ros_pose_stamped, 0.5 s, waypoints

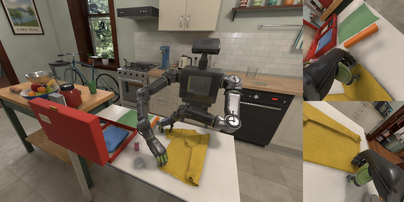R 599 -108 816, 2 7 -100, 36 93 7, 41, tips 15 19 124, 21 74 125, 4 75 125, -12 75 122, -27 77 110. L 335 -158 815, 0 3 -100, -16 99 3, 40, tips 15 -20 124, 21 -74 125, 4 -74 125, -13 -75 122, -28 -77 109. Base. Camera 1120 65 1469, -82 -36 -45, -41 91 1
right_pose: {position: {x: 0.5992, y: -0.1075, z: 0.8164}, orientation: {x: 0.182, y: 0.983, z: 0.034, w: 0.002}}
right_gripper: {position: 0.0406}
right_thumb: {thumb_x: 0.0152, thumb_y: 0.0188, thumb_z: 0.1242}
right_index: {index_x: 0.0207, index_y: 0.0740, index_z: 0.1251}
right_middle: {middle_x: 0.0040, middle_y: 0.0747, middle_z: 0.1252}
right_ring: {ring_x: -0.0123, ring_y: 0.0747, ring_z: 0.1216}
right_little: {little_x: -0.0273, little_y: 0.0765, little_z: 0.1095}
left_pose: {position: {x: 0.3354, y: -0.1577, z: 0.8152}, orientation: {x: -0.079, y: 0.997, z: 0.013, w: 0.001}}
left_gripper: {position: 0.0399}
left_thumb: {thumb_x: 0.0147, thumb_y: -0.0195, thumb_z: 0.1244}
left_index: {index_x: 0.0213, index_y: -0.0745, index_z: 0.1250}
left_middle: {middle_x: 0.0041, middle_y: -0.0744, middle_z: 0.1252}
left_ring: {ring_x: -0.0128, ring_y: -0.0746, ring_z: 0.1217}
left_little: {little_x: -0.0277, little_y: -0.0768, little_z: 0.1094}
base: {forward: 0.0000, left: 0.0000, turn_left: 0.000}

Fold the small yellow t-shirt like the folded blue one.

right_pose: {position: {x: 0.5991, y: -0.1062, z: 0.8140}, orientation: {x: 0.182, y: 0.983, z: 0.036, w: -0.001}}
right_gripper: {position: 0.0304}
right_thumb: {thumb_x: 0.0150, thumb_y: 0.0239, thumb_z: 0.1241}
right_index: {index_x: 0.0207, index_y: 0.0700, index_z: 0.1251}
right_middle: {middle_x: 0.0040, middle_y: 0.0686, middle_z: 0.1253}
right_ring: {ring_x: -0.0123, ring_y: 0.0686, ring_z: 0.1216}
right_little: {little_x: -0.0273, little_y: 0.0735, little_z: 0.1095}
left_pose: {position: {x: 0.3355, y: -0.1550, z: 0.8120}, orientation: {x: -0.079, y: 0.997, z: 0.014, w: 0.001}}
left_gripper: {position: 0.0295}
left_thumb: {thumb_x: 0.0147, thumb_y: -0.0246, thumb_z: 0.1244}
left_index: {index_x: 0.0212, index_y: -0.0706, index_z: 0.1250}
left_middle: {middle_x: 0.0041, middle_y: -0.0684, middle_z: 0.1252}
left_ring: {ring_x: -0.0128, ring_y: -0.0685, ring_z: 0.1218}
left_little: {little_x: -0.0277, little_y: -0.0728, little_z: 0.1094}
base: {forward: -0.0001, left: 0.0000, turn_left: 0.000}
